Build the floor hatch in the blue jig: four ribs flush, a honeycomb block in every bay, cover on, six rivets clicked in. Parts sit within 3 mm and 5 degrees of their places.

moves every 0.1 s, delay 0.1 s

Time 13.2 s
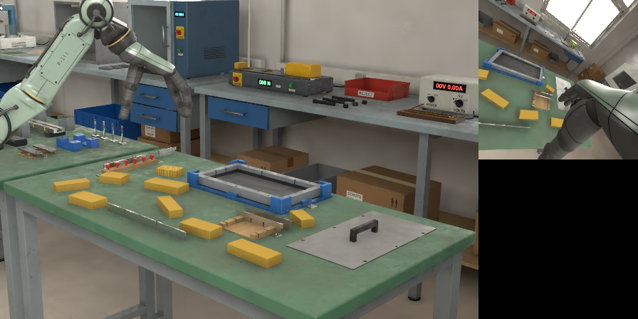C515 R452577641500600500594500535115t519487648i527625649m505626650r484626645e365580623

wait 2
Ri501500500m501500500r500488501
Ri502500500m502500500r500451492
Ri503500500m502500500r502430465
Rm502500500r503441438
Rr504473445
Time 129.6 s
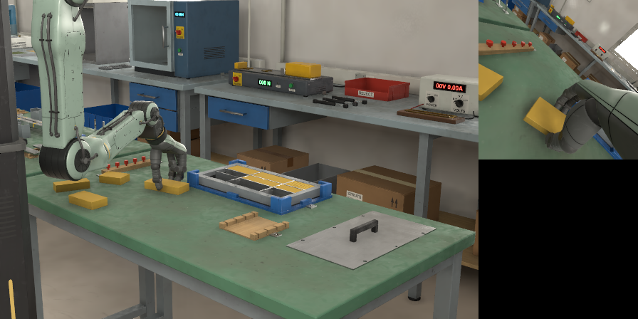C515 R447652752500600500553500585051t520521649i531591650m508592650r487548576e399606647

Rr500500497
R500499500r500500497
R500495500r500501497
R500486500
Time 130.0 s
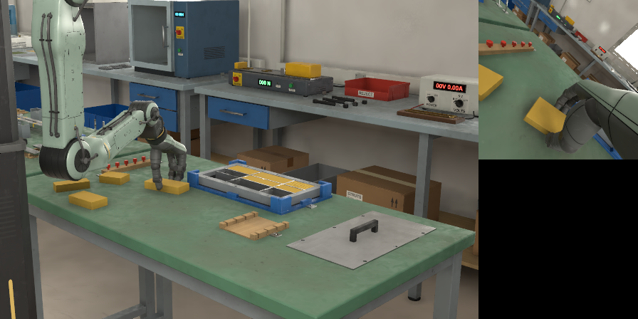C515 R447652752500600500553500585051t520521649i531591650m508592649r487548572e399606647

R501476500r500501497
R506464499
R515457497500501501500
R532466493500504501500r500502499
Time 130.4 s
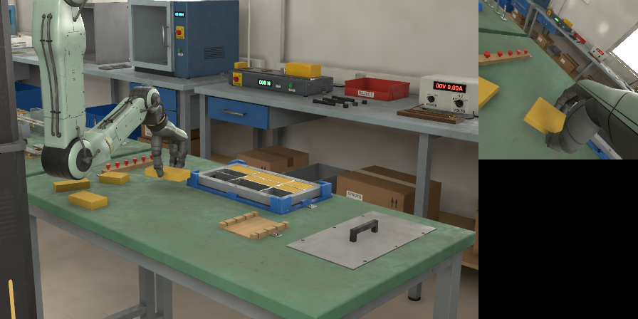C515 R449639752500600500553500585051t520521649i531591650m508592649r487549569e399606649

R548481489500505500500
R555492488500506500500
R557498487499506500500
R558500487499506499500
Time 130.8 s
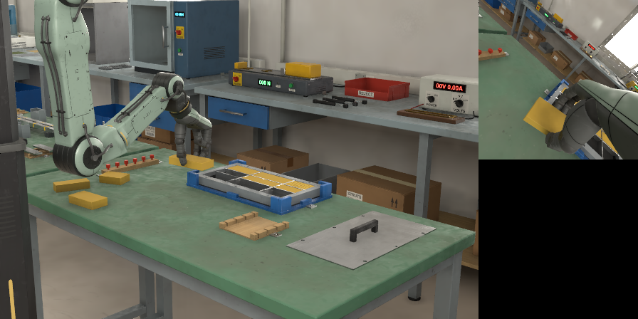C515 R469632747499600501559500580051t520521649i531591650m508592649r487551568e404606656

R557500487500507499500
R557500487500507499500
R556501487500506499500
R551508488500506499500
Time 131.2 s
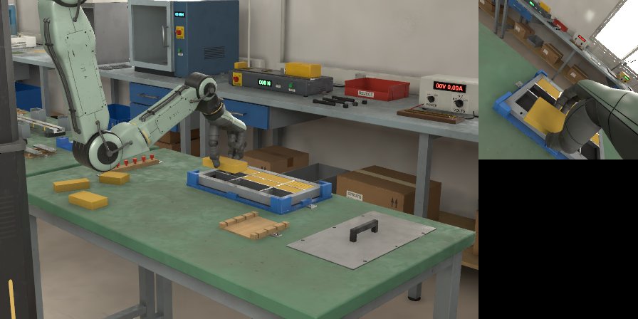C515 R495632741499600500567500575051t520521648i531591650m508592649r487551568e414605663

R542515490500505499500
R524518495500503499500
R507518499
R499514500
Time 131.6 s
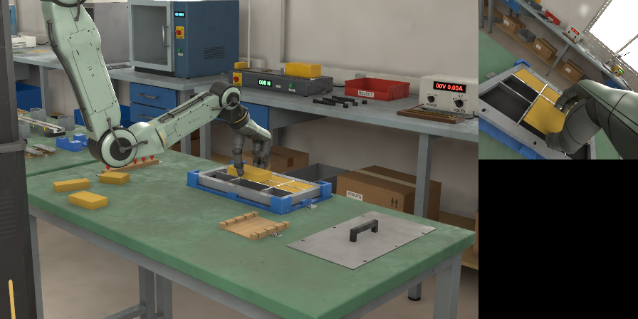C515 R510638737499600501571501571051t520521648i531591650m508592649r487551568e423603666

R498509500
hold
R500502501
hold
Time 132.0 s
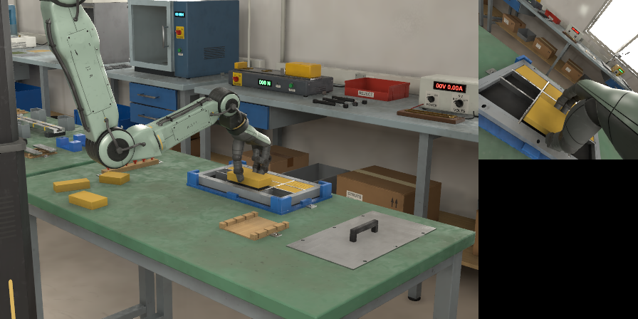C515 R509641737500600500571500570051t520521648i531591650m508592649r487551568e422603666

R500501500
hold
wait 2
R499501499
R499502499
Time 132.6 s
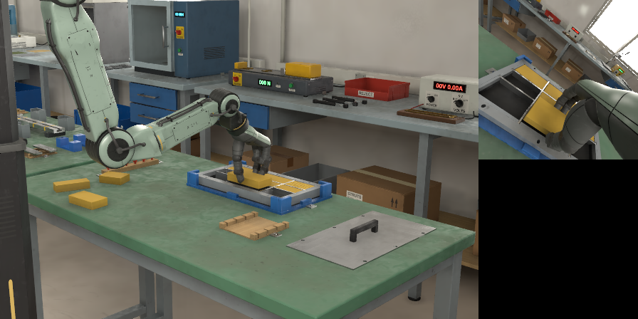C515 R509642737500600501571500570051t520521648i531591650m508592649r487551568e422603666

R499503499
R500505500
R500506500
R500505500
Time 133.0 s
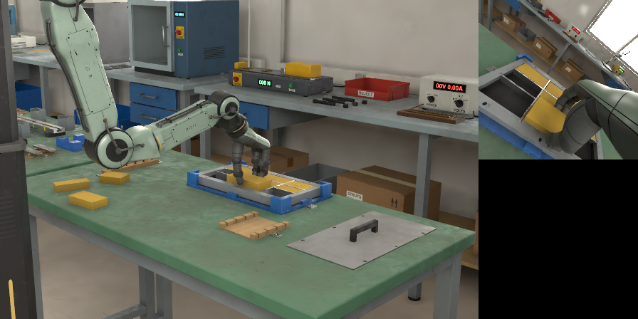C515 R509644737500600500571500570051t520521648i531591650m508592649r487551568e421604665

R500503500
R500502500
hold
hold
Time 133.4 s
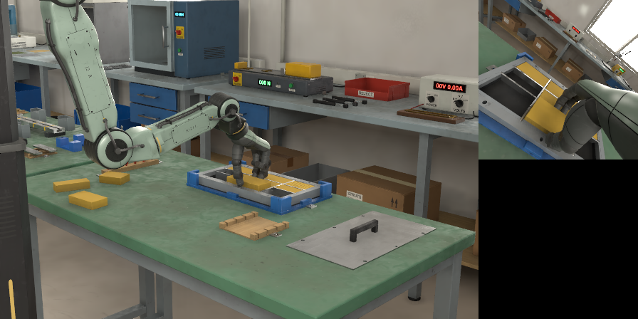C515 R509645737500600500571500570051t520521648i531591650m508592649r487551568e421604665

Rt501508499i500495499m500496499
R500501500t500501500i500499500m500499500
R500500500t500499500i500501500m500501500
R500499500
R500498500t500499500i500501500m500501500
R499494500i500501500m500501500
R497484501499500499500t500495500i500505500m500505500r500500501
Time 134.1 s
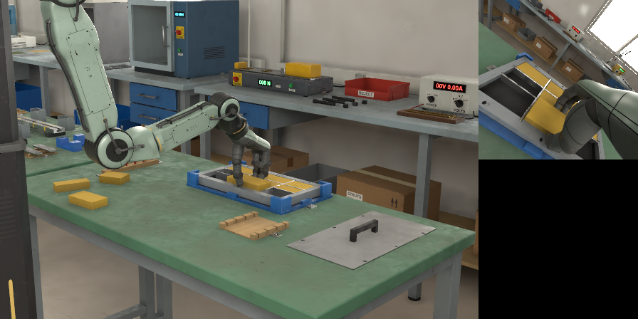C515 R509645737500600500571500570055t520519649i531593650m508593650r487551568e421604665

R492475503498500498500t500492500i500508500m500508500r500498505
R474478510495499495500t500491500i500509500m500509500r500497508
R456487516492498492500i500506500r500498508
R445494517491498492500r500499506
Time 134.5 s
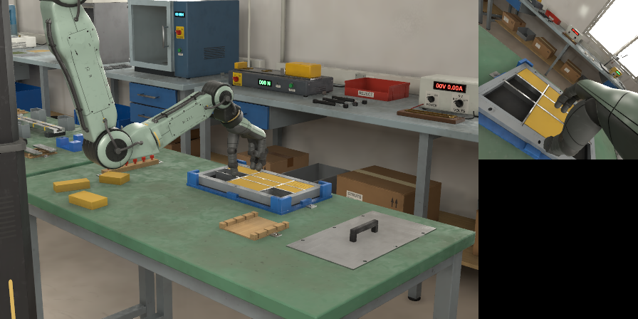C515 R504636739504600497571500571070t520512649i531601650m508601650r487549573e419604666

R441498514493498493500
R439501509495498495500r500500502
R438501505496498497500
R438501501498498499500
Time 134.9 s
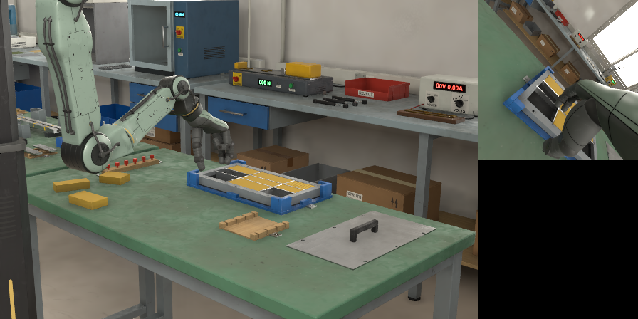C515 R479635745515598486569499573075t520509649i531603650m508603650r487548579e407606660

R438501496
R438501491500499502500
R439501487501498503500
R441501484502498504500
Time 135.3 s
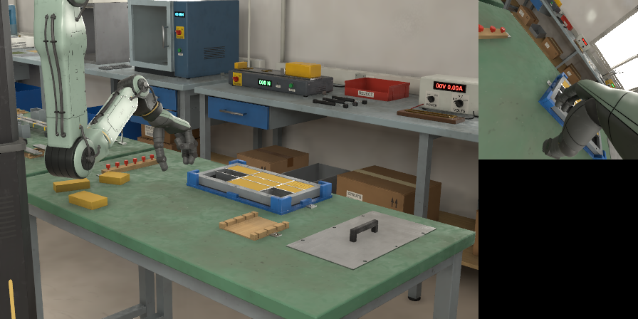C515 R452634743518597485567499574075t520509649i531603650m508603650r487548579e400607649

R443501482502499505500
R445501480503499505500
R448501476504499506500
R452501474503499507500
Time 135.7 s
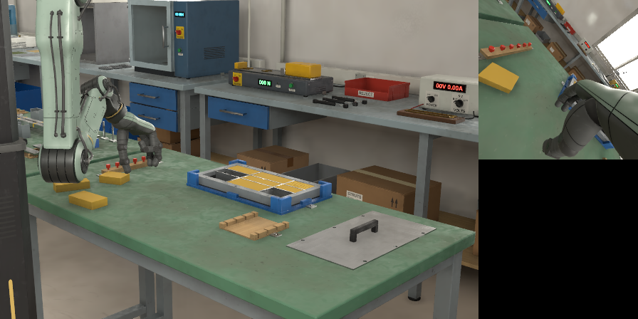C515 R427634736514599490566499575075t520509649i531603650m508603650r487548579e400605634

R458501474503499507500
R462501476503499506500
R464505477503499506500
R466511479502499506500
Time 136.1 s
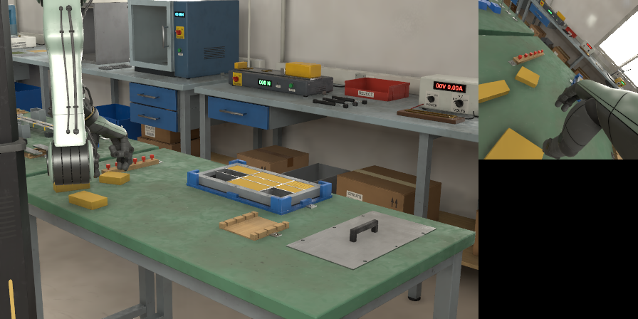C515 R407634725507600496565498576075t520509649i531603650m508603650r487548579e409602622

R470515481502499505500
R480518487501499504500
R492520495
R498516500
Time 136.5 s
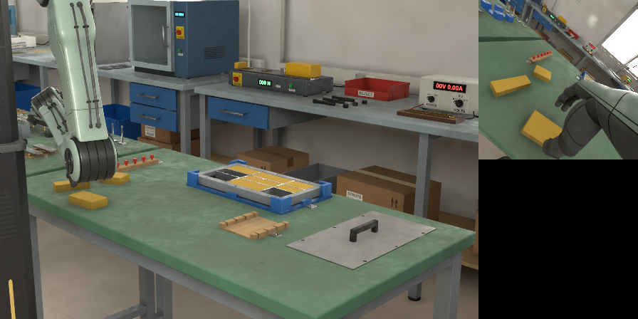C515 R395640718501600501564499577075t520509649i531603650m508603650r487548579e421599618

R500509500
R500504500
hold
hold
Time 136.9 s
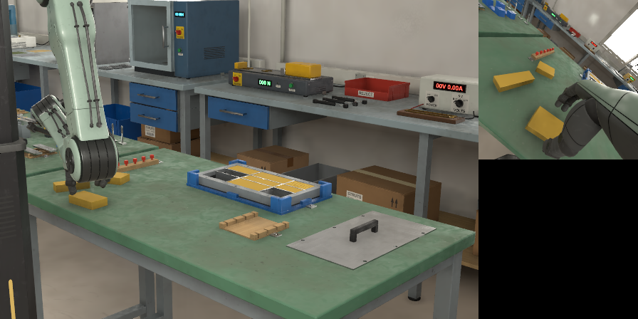C515 R394645718500600500564500577075t520509649i531603650m508603650r487548579e421598617

hold
hold
R501505499t500504500i500497500m500497500
R502510498t500508500i500493500m500493500
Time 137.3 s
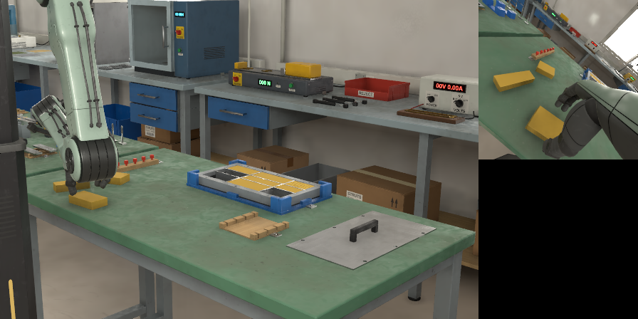C515 R394645718500600500563500577075t520509649i531603650m508603650r487548579e421598617

R502513498t500510500i500490500m500490500
R501514499t500511500i500490500m500489500
R500512500t500502500i500499500m500499500
R500507500t500507499i500497499m500497499r500500498
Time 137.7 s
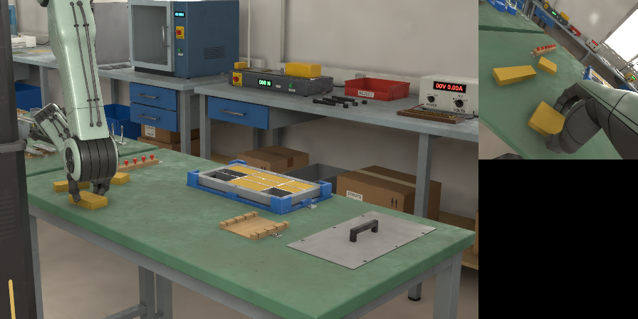C515 R395651717500600500563500577053t520520649i531592650m508592650r487548579e421598616

R500504500t501513498i499494499m500495499r500500496
Rt501516498i499492499m500492499
Rr500500496
Rt501516497i499491499m499492498r500500497
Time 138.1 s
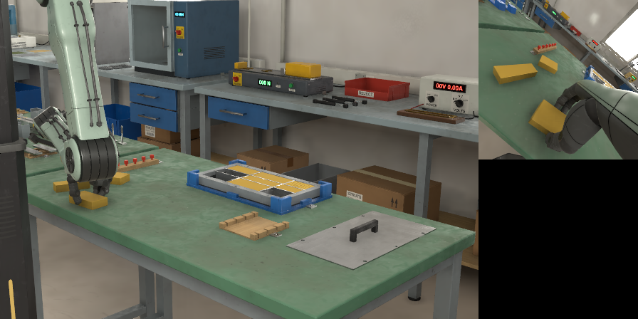C515 R395652717500600500563500577051t520522648i531592650m508592650r487548576e421598616

Rr500500497
Rr500501497
R500498500
R500495500t501516498r500501497
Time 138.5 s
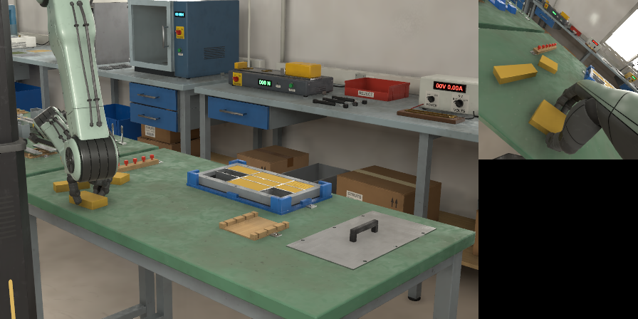C515 R395652717500600500563500577051t520522648i530592650m508592649r487549572e421598616

R500485500
R501473502r500501497
R508460507500501499500
R516455513499501498500
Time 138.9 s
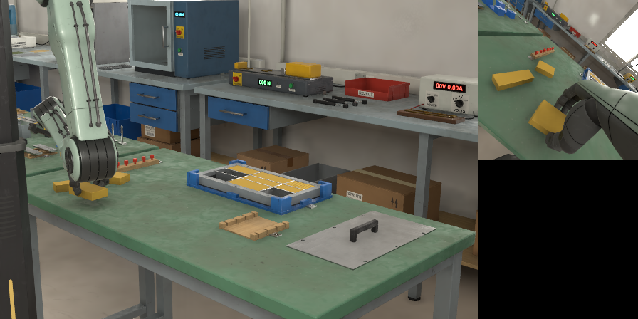C515 R396643718500600500564500577051t520521648i530592650m508592649r487550568e421598616

R523468519498501498500i500492499r500501499
R528486522498501498500
R530495524498501497500
R533497525498501497500
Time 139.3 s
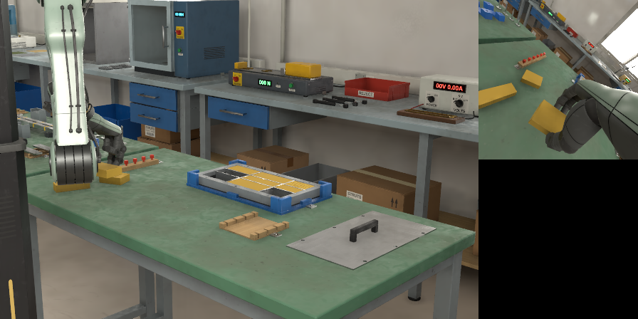C515 R406631726502600497565501576051t520521648i531592650m508592649r487551567e409601621

R537498527498501497500
R541498528499501497500
R545499529499501497500
R550499529499501497500
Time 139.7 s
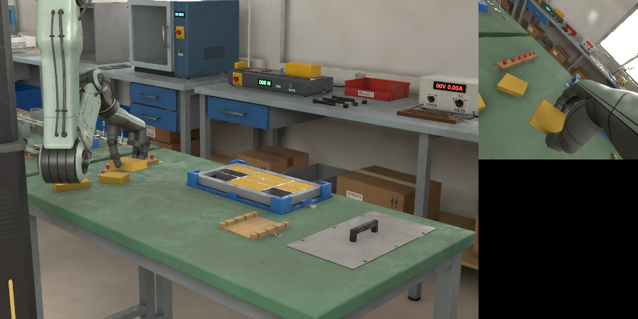C515 R423630737505600494566501575051t520521648i531592650m508592649r487551567e401605633

R555500528499502497500
R558500527
R560500525501502499500
R562501522502502500500
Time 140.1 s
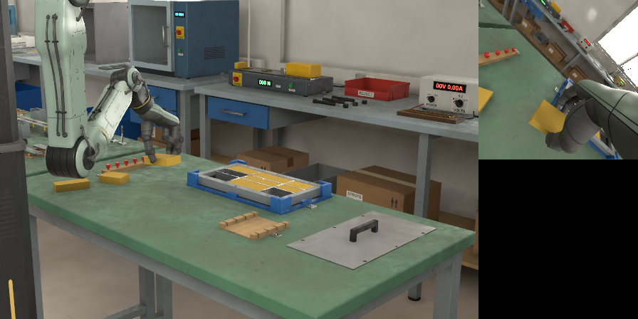C515 R448630749507599492567501574051t520521648i531592650m508592649r487551567e401607651

R563502518503502501500
R563503515504502502500
R560508513505502503500
R554515510505503504500
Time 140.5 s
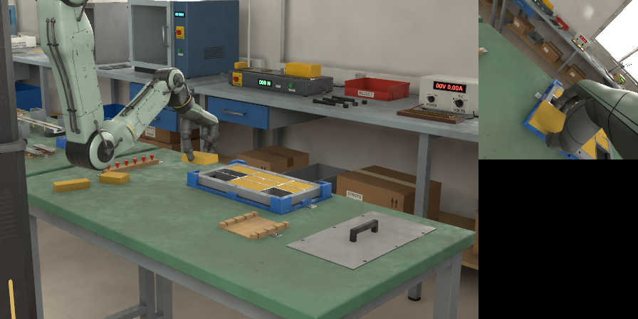C515 R475631756503600496569501572051t520521648i531592650m508592649r487551567e410605666

R535520505
R514521502502501500500
R501517501
R498512500
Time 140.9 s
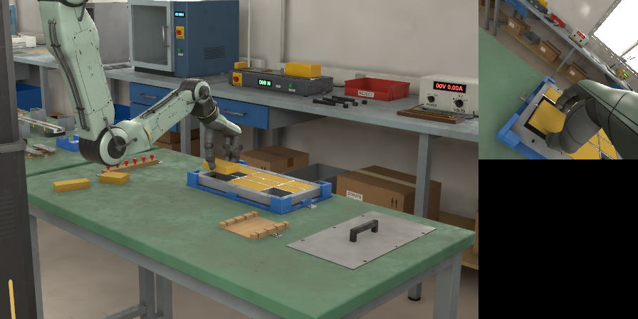C515 R488639758500600500571501571051t520521648i531592650m508592649r487551567e417604671

R499506500
R500503501
R500502501
hold
